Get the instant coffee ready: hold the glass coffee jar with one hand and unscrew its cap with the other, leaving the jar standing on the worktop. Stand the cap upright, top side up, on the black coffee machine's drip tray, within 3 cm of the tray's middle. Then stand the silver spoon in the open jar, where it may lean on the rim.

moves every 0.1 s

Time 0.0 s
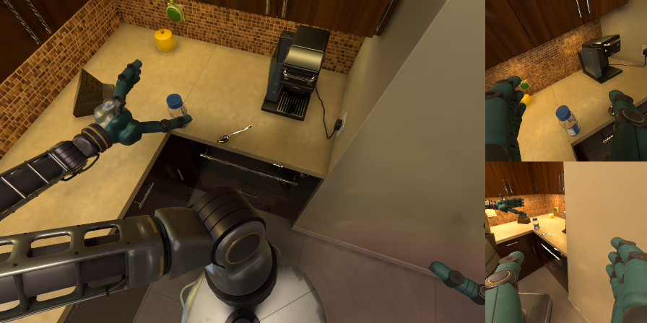C562 R640663279451523584587503550202t500381732i537616735m500616735r463616735e622559165 L427671405554520581573537442202t500620732i537383734m500383734r463383734e387585247

R499499499 L499499499t500499500i500501500m500501500r500501500
R495500502t500506500i500494500m500494500r500494500 L499497502498500501500t500494500i500506500m500506500r500506500
R488502506t500511500i500489500m500489500r500489500 L499495505496500504500t500488500i500512500m500512500r500512500
R477505514501499500500t500511500i500489500m500489500r500489500 L499493511494502510500t500489500i500512500m500512500r500512500
R466509521501498500500t500509499i500489499m500489499r500489499 L499491515493503516500t500491500i500511500m500511500r500511500
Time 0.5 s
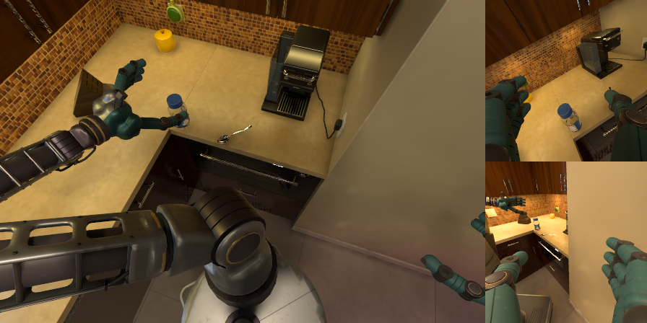C562 R633665283450522583586503551183t500392732i537604735m500604735r463604735e622559166 L427669408553530579568540439182t500607732i537397735m500397735r463397735e390577252

R457511527500497500500t500507500i500489500m500489500r500489500 L500490517495506521500t500493500i500511500m500511500r500511500
R454512529500497500500t500506500i500489500m500489500r500489500 L500490515499508524500t500494500i500511500m500511500r500511500
R452513528500498500500t500507500i500488500m500488500r500488500 L499491513503511525500t500494500i500511500m500511500r500511500
R451513527500498500500t500507500i500489500m500489500r500489500 L498492511504512525500t500493500i500511500m500511500r500511500
R452513526500498500500t500508499i500489500m500489500r500489500 L498492510504513525500t500491500i500511500m500511500r500511500
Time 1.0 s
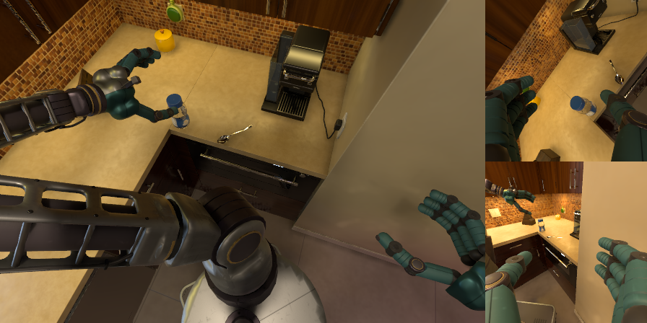C562 R609672298446521581584503555154t500403733i537586735m500586735r463586735e626562171 L427667415549552570534563430155t500597733i537415735m500415735r463415735e401556266

R453512527500497500500t500509499i500488500m500488500r500488500 L499492510504513524500t500491499i500511500m500511500r500511500e520475521
R453513528t500509499i500495500m500495500r500495500 L500492511504514523500t500491499i500511500m500511500r500511500
R453513528500498499500t500510500i500495500m500495500r500495500 L500493511503515523500t500491499i500512500m500512500r500512500
R452512528500498499500t500510500i500496500m500496500r500496500 L499493511503516522500t500490500i500512500m500512500r500512500
R452512527500497500500t500507500i500499500m500499500r500499500 L500493510503517522500t500489500i500505500m500505500r500505500
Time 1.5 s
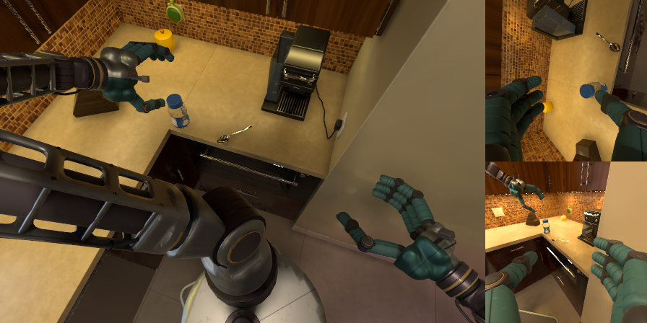C562 R585679313442519579581502559130t500417732i537575735m500575735r463575735e634570179 L426664420542567561485571432123t500583732i537432735m500432735r463433735e412544277

R452513527500498500500t500505500i500496500m500496500r500496500 L500493510502517521500t500488500i500504500m500504500r500504500
R452513527500498500500t500501500i500499500m500499500r500499500e517524527 L500493510501518521500t500488500
R452513527500498499500t500504500 L500495509501519520500t500497500i500500499m500500499r500500499
R453512527500498499500t500509500i500496500m500496500r500496500 L500498509501519519500t500496500i500505500m500505500r500505500
R452512527500498500500t500503500i500501500m500501500r500501500 L500502507501520518500i500501500m500501500r500501500
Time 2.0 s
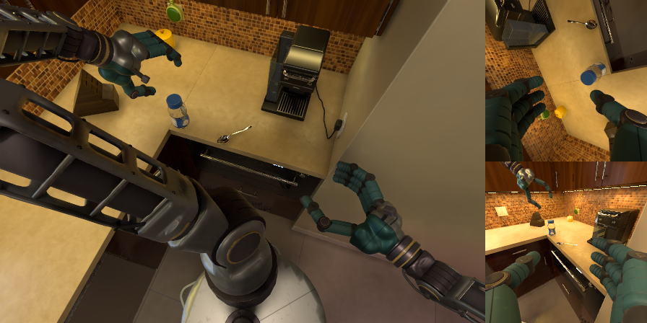C562 R560686327437518576577502563120t500424732i537572735m500572735r463572735e643585193 L426664425534580549439559447108t500572732i537436734m500436734r463436734e421537289

R453512527500498500500t500501500i500501500m500501500r500501500 L500505505500520518500t500495500e516492526
R454513529 L500507504500521518500t500497500i500501500m500501500r500501500
R456513531500499499500 L501507504499521517500t500490500i500504500m500504500r500504500
R456513532500499499500e506538544 L501507504498522516500t500498500i500499500m500499500r500499500
R457512533500499499500e501535548 L500508504498522516500
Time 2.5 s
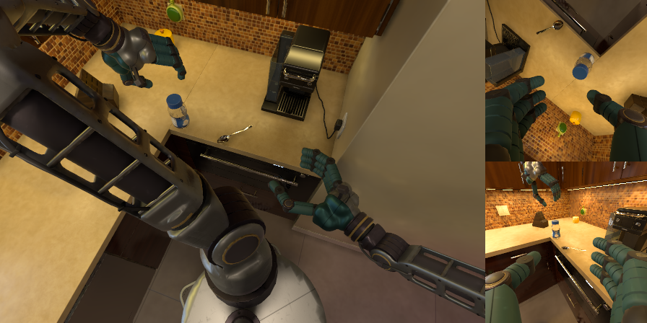C562 R536694344434517574575502566122t500424732i537574735m500574735r463574735e649605212 L426669428526590536409535478100t500566732i537437734m500437734r463437734e426534301

R457512534500499500500 L499508504498523516500
R458512534500499500500 L500508504497523515500
R458512533500499500500 L501507504496523514500
R458512534500499499500e483521556 L501508504496524513500
R458513535500499499500 L500508504495524512500
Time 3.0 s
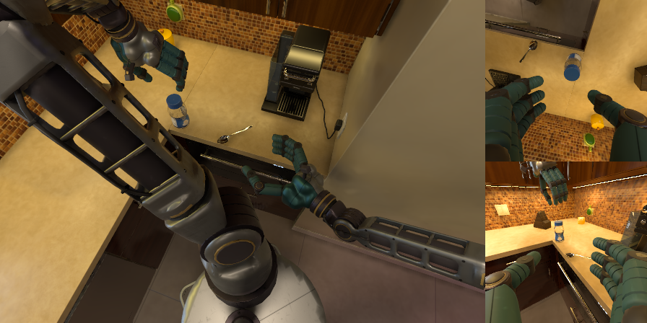C562 R514701361431516571572502570122t500424732i537574735m500574735r463574735e645621239 L426674430515597521403511520103t500567732i537435734m500435734r463436734e430535313

R457513534501499499500 L500508503495524511500
R457512534e472515556 L501508504495524510500e499510527
R458512534500500500500 L501508504494525510500
R458512535500499500500 L501508504494525509500
R458513535e465515548 L501508504494525508500e494511515
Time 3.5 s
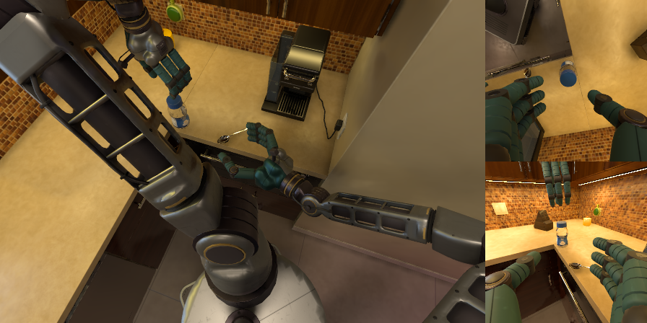C562 R491708379428514568569501572122t500424732i537574735m500574735r463574735e631631265 L426679432505600506421501561104t500567732i537435734m500435734r463435734e428541325

R457512535501499499500e463517545 L500509503496526506500e488518520
R458512534e461517543 L501509503497527505500
R458512535501500499500e460517540 L500510503498527503500e481522513
R458512535500500500500 L500509503499527502500e482522509
R460514533500500500500 L499510502500526501500e482523507
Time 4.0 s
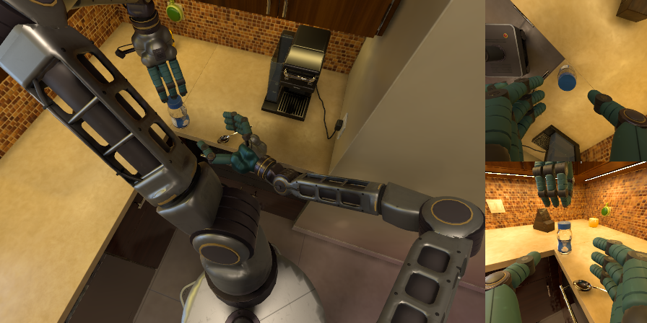C562 R469715397426514566566501575122t500424732i537574735m500574735r463574735e614643284 L426685434500600500460500592104t500567732i537435734m500435734r463435734e421550332

R463511532500500500500 L500508503501525500500e483518506
R466512529 L500507501500520499500
R469514527 L500504500500513500500
R471513526 L499500499501506500500
R473513527501502499500
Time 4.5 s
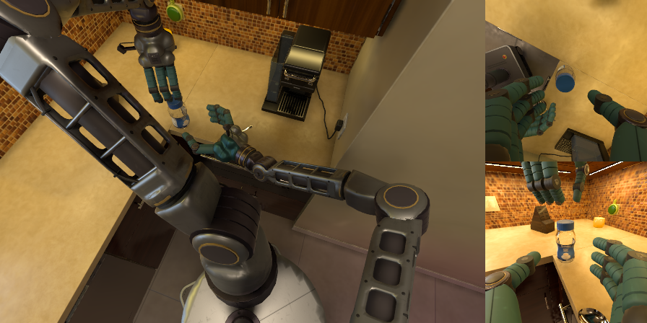C562 R452723411425513565565501576122t500424732i537574735m500574735r463574735e596652296 L426688435499600500486500599104t500567732i537435734m500435734r463435734e416555332

R474512526e455501524 L499498498
R474512524e451494525
R479509520e458491520
R486505514e468493514
R494501507e481494508
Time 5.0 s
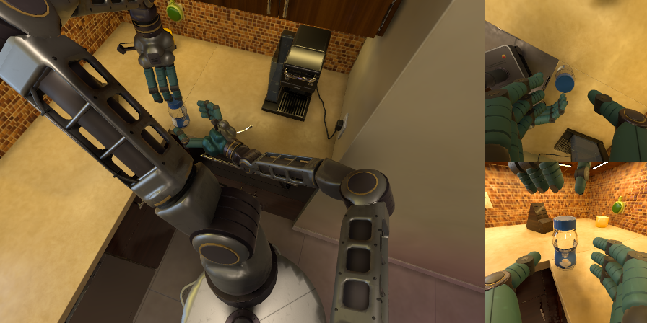C562 R441729421425513565565500576122t500424732i537574735m500574735r463574735e577652305 L426688435500600500485500599104t500567732i537435734m500435734r463435734e416555332

R499498503e490498504
Re493499503
hold
hold
hold
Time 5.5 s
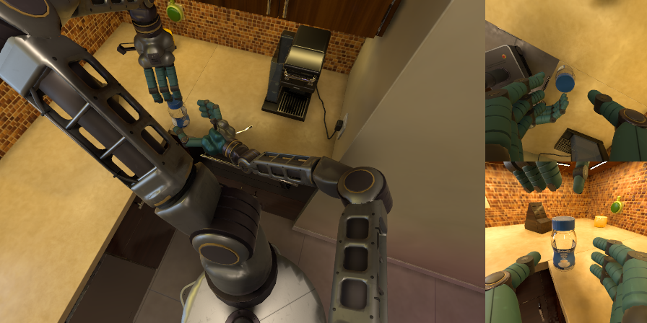C562 R441729422426514566566500575122t500424732i537574735m500574735r463574735e575650306 L426688435500600500485500599104t500567732i537435734m500435734r463435734e416555332

hold
R500497498 L500496496
R499496497 L499496496
hold
hold
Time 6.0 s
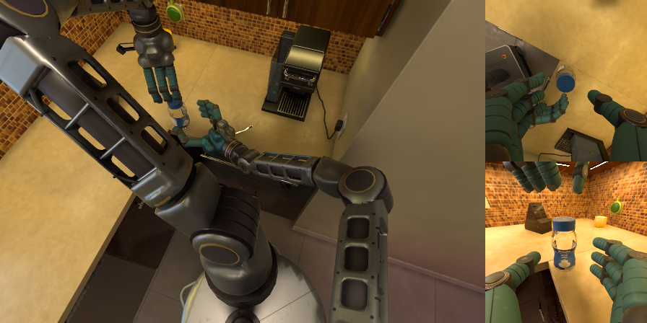C562 R441728421426514566567500575122t500424732i537574735m500574735r463574735e575650306 L426688435500600500485500599104t500567732i537435734m500435734r463435734e416555332

hold
R494499502t500504500i500496500m500496500r500496500
R487500505t500505500i500495500m500495500r500495500
R480501509i500495500m500495500r500495500
R477502513t500505500i500495500m500495500r500495500e466504510
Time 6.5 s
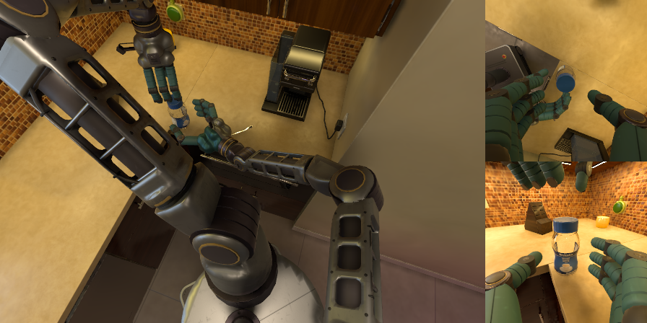C562 R435729425426514565566500575113t500428732i537569735m500569735r463569735e570651307 L426688435500600500485500599104t500567732i537435734m500435734r463435734e416555332

R477502517t500505500i500495500m500495500r500495500e460499511
R477502517t500505500i500495500m500495500r500495500e461502509
R483501514t500505500i500495500m500495500r500495500e469505506
R489500509t500505500i500495500m500495500r500495500e479505503 L500497498
R495498504t500505500i500495500m500495500r500495500
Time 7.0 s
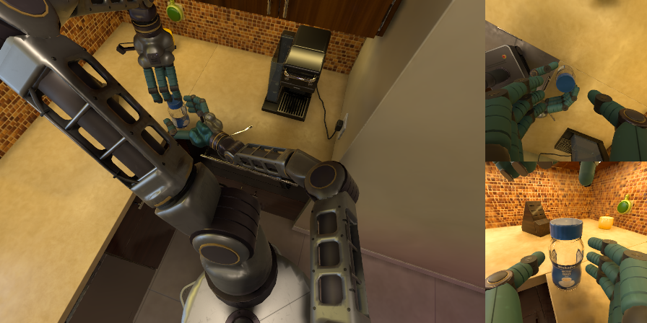C562 R427731432425514565566500575099t500435732i537562735m500562735r463562735e556652311 L426688434500600500485500599104t500567732i537435734m500435734r463435734e416554331

Rt500505500i500495500m500495500r500495500
Rt500505500i500495500m500495500r500495500
Rt500505500i500495500m500495500r500495500
Rt500505500i500495500m500495500r500495500
Rt500505500i500495500m500495500r500495500
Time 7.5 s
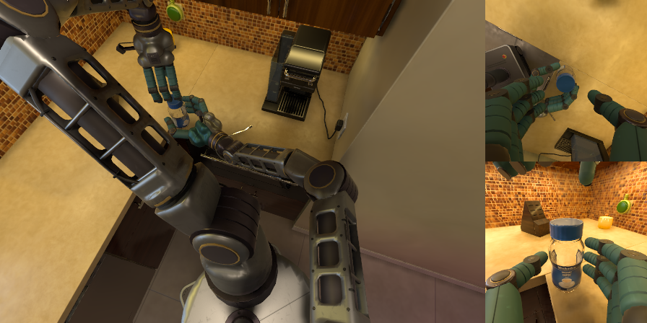C562 R426731432426514566566500575084t500442732i537554735m500554735r463554735e555652311 L426687434500600500485500599104t500567732i537435734m500435734r463435734e416554331

Rt500505500i500495500m500495500r500495500
R500498498t500505500i500495500m500495500r500495500
Rt500505500i500495500m500495500r500495500
Rt500505500i500495500m500495500r500500499
Rt500501500i500495500m500499500r500501500 L500500498t500496500i500504500m500504500r500504500
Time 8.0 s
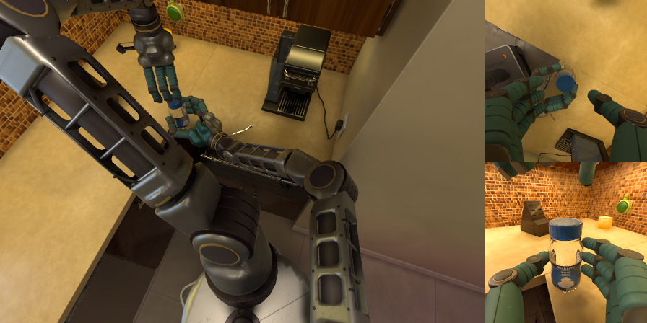C562 R427731432426514566567500575073t500447732i537548735m500549735r463551734e555652311 L426687435500600500485500599103t500567732i537435734m500436734r463436734e416554331

Rt500502500i500499500m500499500r500498500 L499507498t500495500i500505500m500505500r500505500
Rt500511498i500495499m500494499r500493500 L499516498t500495500i500505500m500505500r500505500
Rt500520495i500490497m500489497r500489498 L499526498500501499500t500495500i500505500m500505500r500505500
Rt500524494i500487497m500487497r500487497 L500531498t500495500i500505500m500505500r500505500
L499531498500500500500t500495500i500505500m500505500r500505500
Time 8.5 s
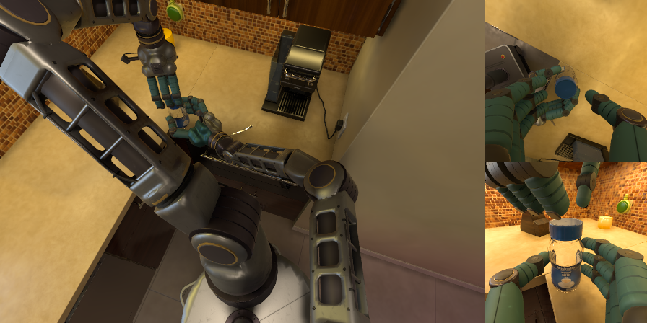C562 R427731432426514566567500575070t500449732i537547734m500548734r463549734e555652311 L426700434501600499486501599089t500560732i537443735m500443735r463443735e413560335

Rt500523494i500487497m500487497r500487497 L500527498t500495500i500505500m500505500r500505500
L500521498t500495500i500505500m500505500r500505500e495513511
Rr500487498 L500515498t500495500i500505500m500505500r500505500e497510508
L499506498t500495500i500505500m500505500r500505500
Lt500495500i500505500m500505500r500505500
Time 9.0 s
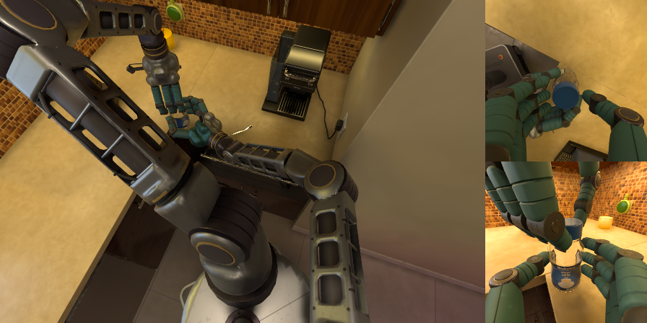C562 R426731432426514566567500575070t500449731i537547734m500548734r463549734e555652311 L426709434500600499486501599075t500553732i537450735m500451735r463451735e410565338

Lt500495500i500505500m500505500r500505500
Lt500495500i500505500m500505500r500505500
Lt500495500i500505500m500505500r500505500
Lt500494500i500505500m500505500r500505500
R500499498 Lt500494500i500505500m500499500r500505500
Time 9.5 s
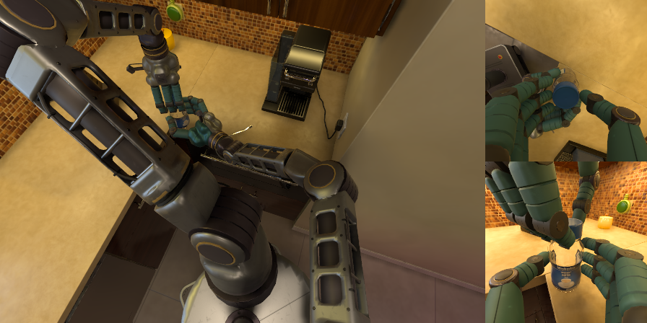C562 R426731432426514566567500575070t500449731i537547734m500548734r463549734e555652311 L426709434500600499486501599063t500546732i537458735m500455735r463458735e411565338

R500500498 L500498499t500499500i500505500m500499500r500505500
R500501498 Li500505500r500505500
Li500505500r500505500
Li500505500r500505500
Li500505500r500505500
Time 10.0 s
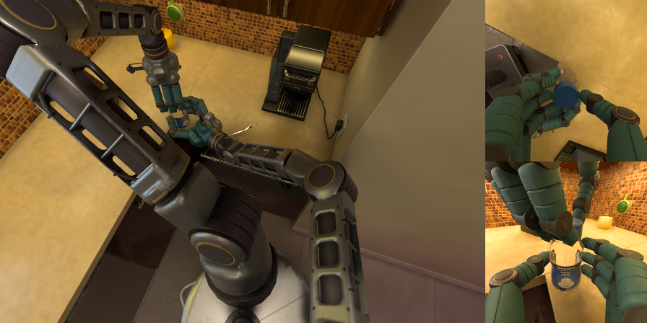C562 R427731432426514566567500575070t500449731i537547734m500548734r463549734e555652311 L426709434500600500486500599064t500546732i537466735m500454735r463466735e410565338

Li500505500r500505500
Li500505500r500505500
Li500505500r500505500
Li500505500r500505500
Li500505500r500501500
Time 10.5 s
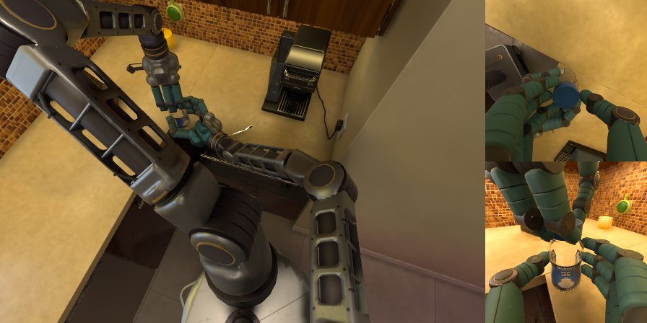C562 R427731432426514566567500575070t500449731i537547734m500548734r463549734e555652311 L426709434500600500486501599064t500546732i537474735m500454735r463472735e410565338

Li500505500
Li500505500r500499500
Li500505500
Li500505500
Li500506500
R499501498 Li500506500
Li500507499
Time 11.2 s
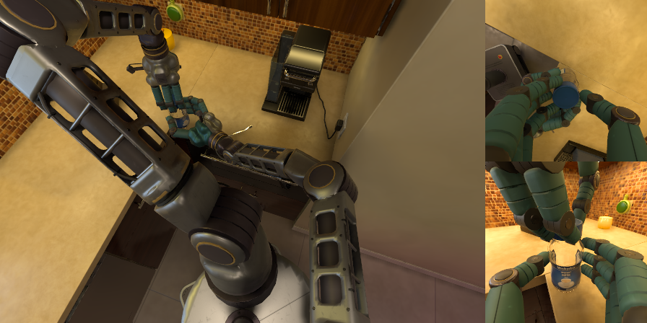C562 R426731433426514566567500575070t500449731i537547734m500548734r463549734e555652311 L426709434500600499486501599065t500547732i537481736m500454735r463471735e410565339

Li500508499
Li500508499
Li500509499
Lt500495498i500506497m500503499r500503499
Lt500486496i500510495m500507498r500507497
Lt500477494i500514494m500511498r500511497
Lt500476493i500516494m500511498r500511497
Lr500511497
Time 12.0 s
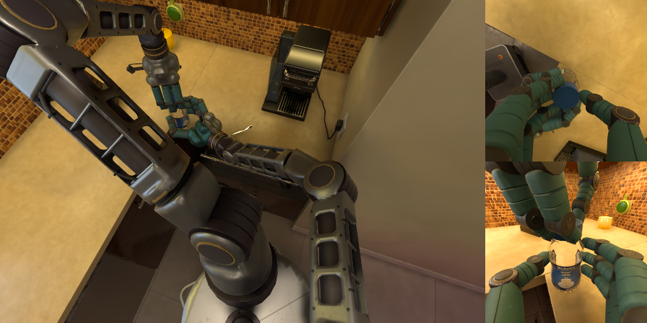C562 R426731433426514566567500574070t500449731i537547734m500548734r463549734e555652311 L426709434500600499485501599060t500545732i537484736m500457734r463474734e410565339

hold
Li500515494
L500497499501494500500
L500497498501487500500
L500497498501477500500
R500501498 L500497498500468500500
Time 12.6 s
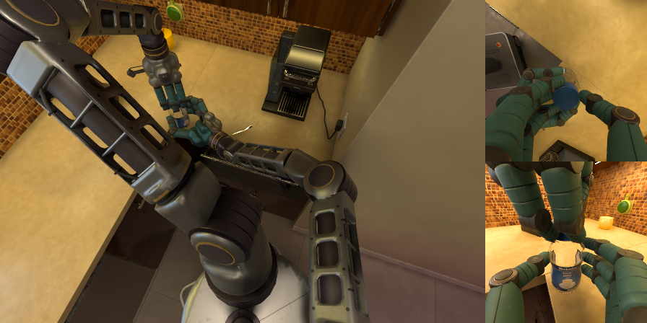C562 R426731432425514565566499575069t500451731i537548735m500548734r463549735e555652311 L426709434500600499464501593059t500544731i537486735m500457734r463473734e412564339

L500497499500459500500e515491509
R500501498 L500497499501453500500
L500497499501450500500
L501497499501449500500e520489511
L500497499500450500500
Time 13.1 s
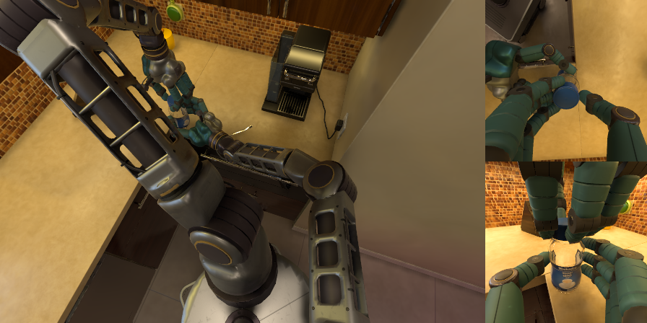C562 R427731433426514566566500575069t500451731i537548734m500548734r463549735e555652311 L427709434501600500406501535059t500544731i537485735m500457734r463473734e421557342

L501497500500450501500
L501497500500451500500i500513495m500512497r500511496e517495511
L501497500501451500500
L500497500501451500500
L500497500500451500500
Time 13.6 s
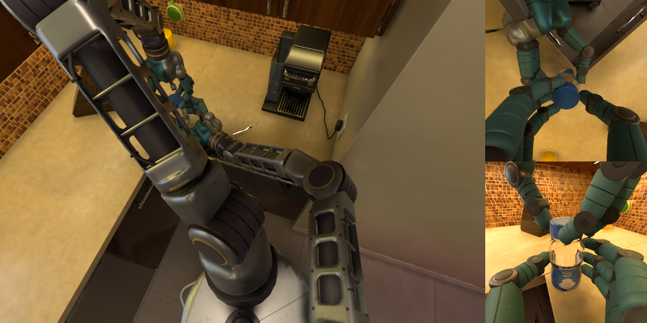C562 R426731433426514566566500575069t500451731i537548735m500548734r463549735e554652311 L427709434500600500415500448059t500544731i537485735m500457734r463474734e431552346

L500497501500452500500e514499511
L500497501500452500500
L500497501501451500500
L499497501501451500500e511500509
L499497501501451500500
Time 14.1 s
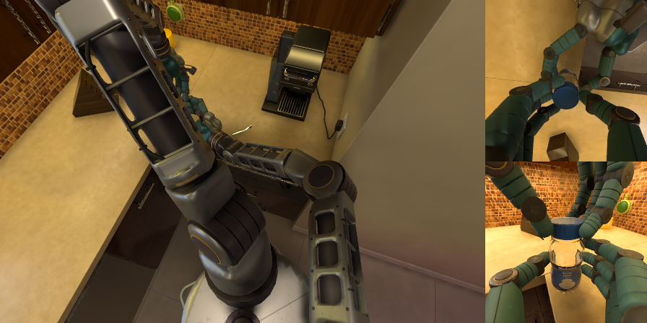C562 R426731433426514566566500575069t500451731i537548735m500548734r463549735e554652311 L428709435500600500487500401059t500544731i537485735m500457734r463474734e439549349

L499497501501452500500
L498497501501452500500
L497497501501451500500
L497497500501451500500
L498497500501451500500
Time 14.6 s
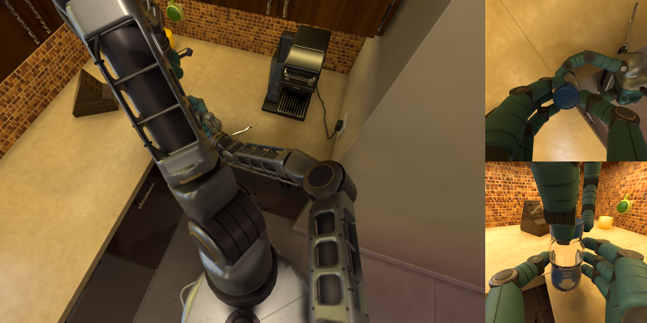C562 R426731433426514566566499575069t500451731i537548735m500548734r463549735e554652311 L427708435499600499569500428059t500544731i537485735m500457734r463474734e443548351

L497497500501451500500
L497497500501451500500
L497497499501452499500
L497497498501452500500
L497496498501451500500
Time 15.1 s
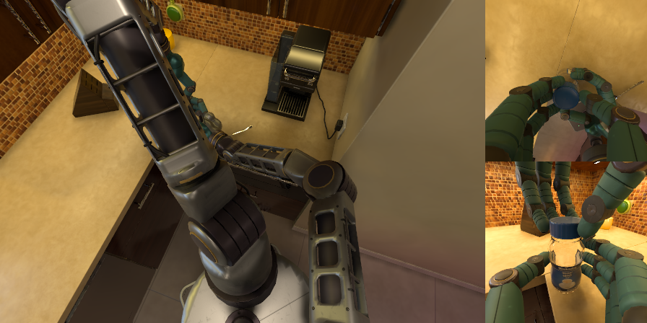C562 R426731433426514566566499575069t500451731i537548735m500548734r463549735e554652311 L427708435499600499600501508059t500544731i537485735m500457734r463474734e443549351

Rt500521496i500486497m500486497r500486497 L498495498501452500500
L497494498501458500500e489505498
L498494498501467500500e484507497
L498497498500481499500e485508499
hold
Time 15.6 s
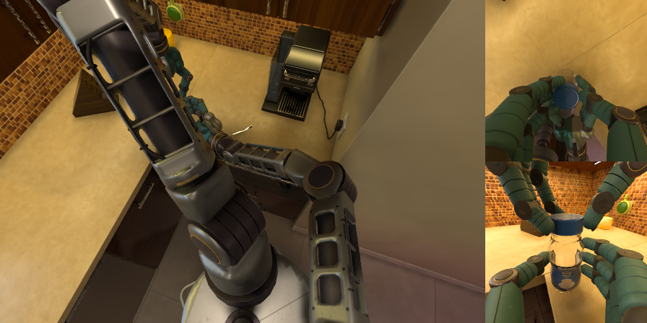C562 R426731433426514566566499575069t500450731i537547734m500548734r463548734e554652311 L426707435500600499578501562059t500544731i537485735m500457734r463474734e440549349

hold
hold
L499499498t500482495i500510496m500510498r500509497
L499500498501500500500t500493498i500504498m500504499r500503499e492507502
Lt500501500i500499500m500499500r500499500e489508501
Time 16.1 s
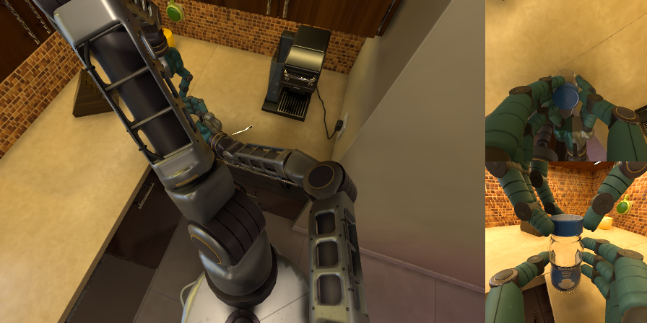C562 R426731433426514566566499575069t500450731i537547734m500547734r463548734e554652311 L426707435500600500579500562061t500545731i537485735m500456734r463473734e438549349

L499500498t500501500i500499500m500499500r500499500
L500500499500500500500t500501500i500498500m500498500r500498500e490508502
L500500499500501500500t500502500i500498500m500498500r500497500e488510502
L500499499500509500500t500505500i500494500m500495500r500493500e482512499
L499498499500518500500t500511500i500489498m500490500r500485500e474515495
